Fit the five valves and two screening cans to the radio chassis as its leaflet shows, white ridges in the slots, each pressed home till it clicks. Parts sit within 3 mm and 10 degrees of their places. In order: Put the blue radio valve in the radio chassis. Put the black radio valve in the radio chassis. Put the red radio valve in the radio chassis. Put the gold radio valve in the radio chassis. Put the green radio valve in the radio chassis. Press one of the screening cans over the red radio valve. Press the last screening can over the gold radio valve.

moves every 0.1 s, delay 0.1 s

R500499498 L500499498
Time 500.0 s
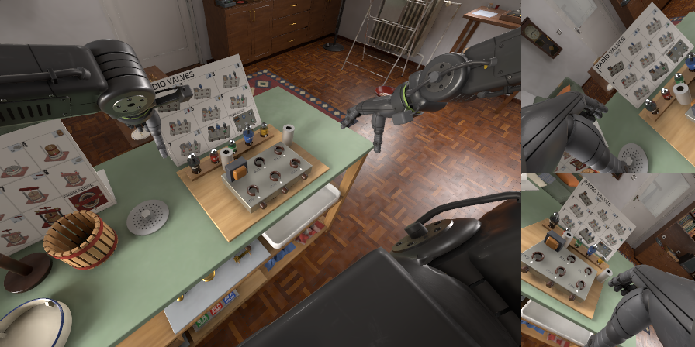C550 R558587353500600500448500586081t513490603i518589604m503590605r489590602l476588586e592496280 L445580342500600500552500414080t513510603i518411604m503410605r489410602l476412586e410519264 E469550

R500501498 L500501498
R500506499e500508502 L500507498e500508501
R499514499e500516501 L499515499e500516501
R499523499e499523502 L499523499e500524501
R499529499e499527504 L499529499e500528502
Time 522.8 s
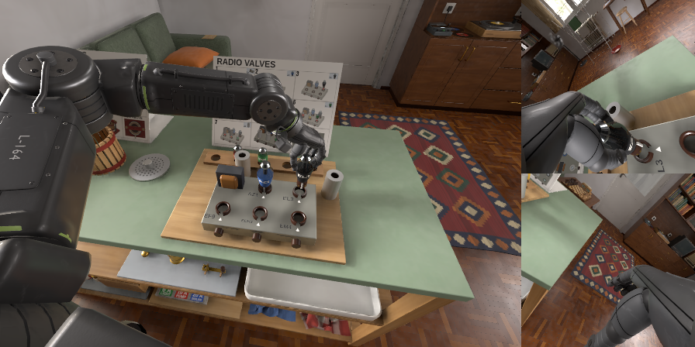C546 R630588264500600500532500595081t513490603i518589604m503590605r489590602l476588586e596497191 L526594348500600500404500472036t513486604i517437605m503437605r490443602l477441592e432537325 E519546

hold
L498505499t502473492i500516496m500510497
L498511499t502472492
L498515499i500517496
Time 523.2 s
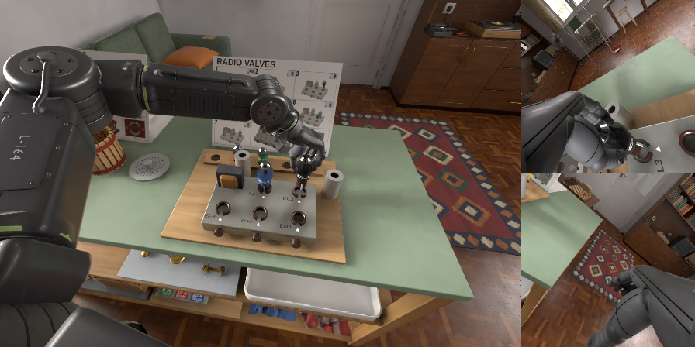C546 R630588264500600500532500595081t513490603i518589604m503590605r489590602l476588586e596497191 L526595348500600500404500472035t513485604i518437605m503437605r490443602l477441592e432537325 E519546

L499514499
L499513499
L499513499
L499513499
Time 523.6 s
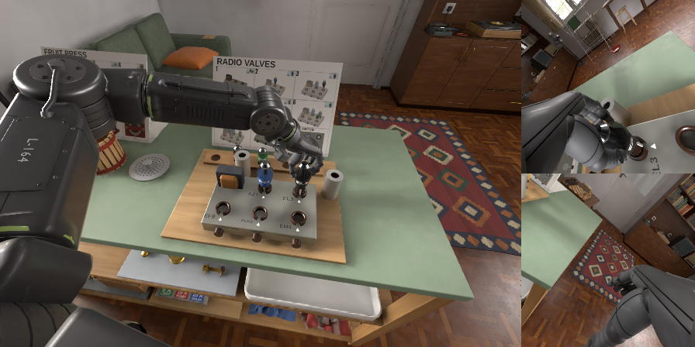C546 R630588264500600500532500595081t513490603i518589604m503590605r489590602l476588586e596497191 L526600348500600500404500472035t513485604i518437605m503437605r490443602l477441592e433540326 E519546

L500514499
L500515500
L499517500
L499516501
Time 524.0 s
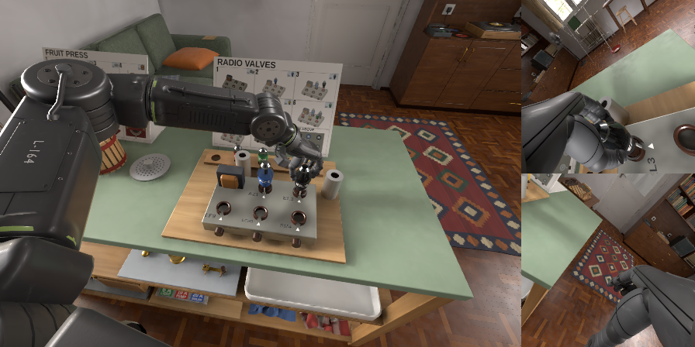C546 R630588265500600500532500595081t513490603i518589604m503590605r489590602l476588586e597497192 L527603349500600501404500472035t512486604i518438605m503437605r490443602l477441592e434541327 E519546

hold
hold
L498506500t503471492i499516496m501509498
L498501500
L498498500
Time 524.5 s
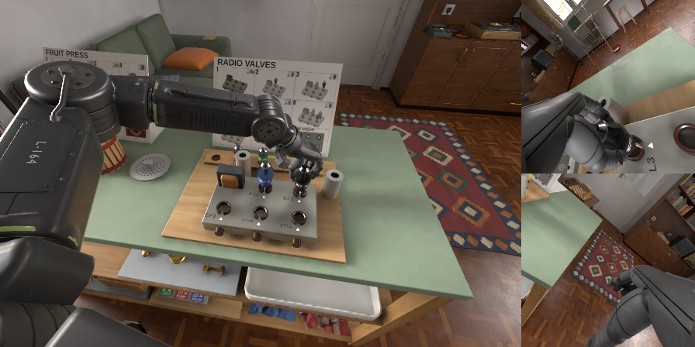C546 R630588265500600500532500595081t513490603i518589604m503590605r489590602l476588586e597497193 L527603349500600501404500472035t512486604i518438605m503437605r490443602l477441592e434542327 E519546

L499496500e499495499
L499496499
L499496499
hold
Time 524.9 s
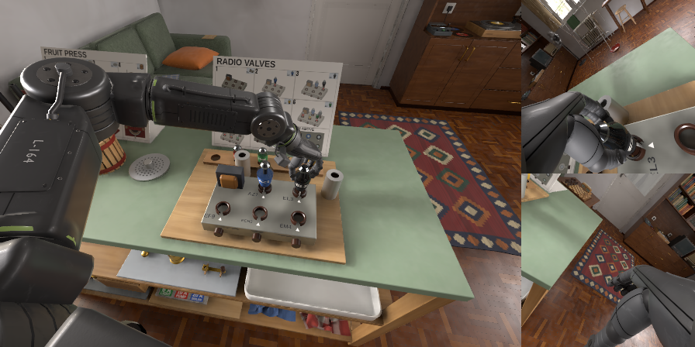C546 R630588265500600500532500595081t513490603i518589604m503590605r489590602l476588586e596497191 L527602348499600500404500472036t512486604i518438605m503437605r490443602l477441592e433541326 E519546

hold
L499501499
L499504499t502478495i500513497m500507498
L499504499t501492499i500504499m500503499
Lt500501500i500499500m500499500l500499500
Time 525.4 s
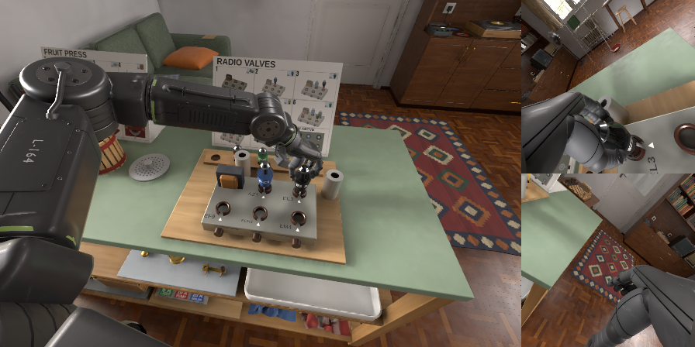C546 R630588264500600500532500595081t513490603i518589604m503590605r489590602l476588586e596497191 L527603348500600500404500472036t512485604i518437605m503437605r490443602l477441592e433541326 E519546

Lt500501500i500499500m500499500r500498500l500498500
L499501500t500502500i500498500m500498500r500497500l500497500
L499494499t500502500i500498500m500497500r500496500l500497500
L498484499t500505500i500495500m500494500r500493500l500493500
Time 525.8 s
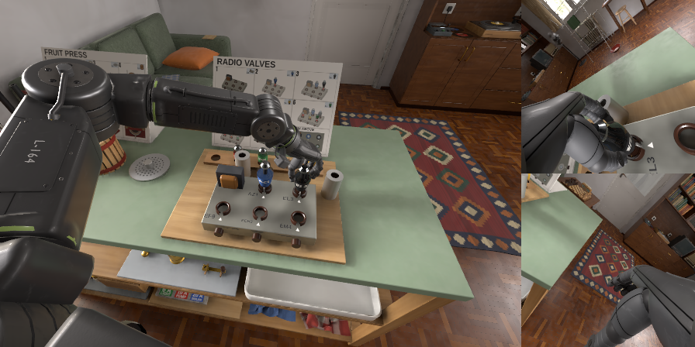C546 R630588264500600500532500595081t513490603i518589604m503590605r489590602l476588586e596497191 L527603348500600500404500472040t512488604i518435605m503435605r490442602l477439592e433541326 E519546

L498471499t500509500i500490500m500490500r500484500l500487500
L496461502t501502500i500497500m500498500r500492500l500492500
L486459511500501500500r500495499l500496499
L474465523500502500500i500502500m501503500e482493493
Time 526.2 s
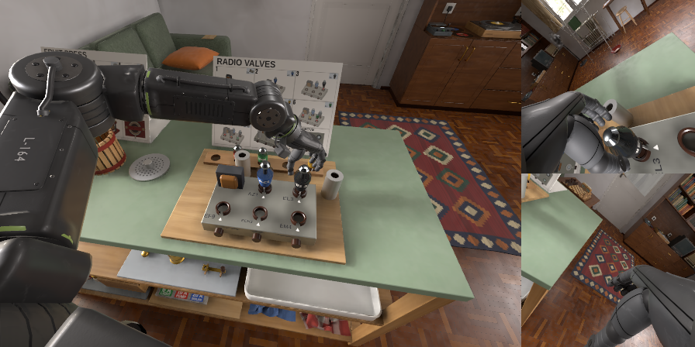C546 R630588264500600500532500595081t513490603i518589604m503590605r489590602l476588586e596497191 L526595348500600500404500472055t512495604i518428605m503427605r490429603l477428592e432538325 E519546

L463480533e479503494
L457496538499502500500e479511495
L455510540500503500500e481516496
L455517541500503500500
